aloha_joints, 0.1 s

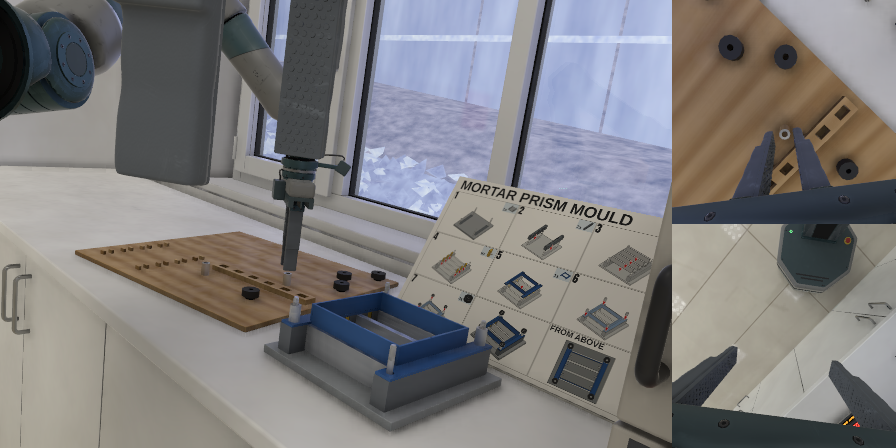R joints 116 38 -85 111 -63 101 -103, 496 -164 347, 0 0 -100, 0 100 0, 128. L joints 12 120 -58 107 -66 43 13, 280 708 57, 0 0 -100, 42 -91 0, 26. Torso joints 741. Base. Camera 575 -384 361, -19 96 -19, 97 21 13
[0.213, 2.088, -1.018, 1.870, -1.152, 0.750, 0.223, 0.20, 2.026, 0.662, -1.485, 1.940, -1.096, 1.770, -1.799, 1.00, 0.741, 0.000, 0.000, 0.000]

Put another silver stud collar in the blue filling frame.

[0.193, 2.060, -1.026, 1.865, -1.180, 0.719, 0.243, 0.20, 2.026, 0.662, -1.485, 1.941, -1.096, 1.770, -1.799, 1.00, 0.740, 0.000, 0.000, 0.000]
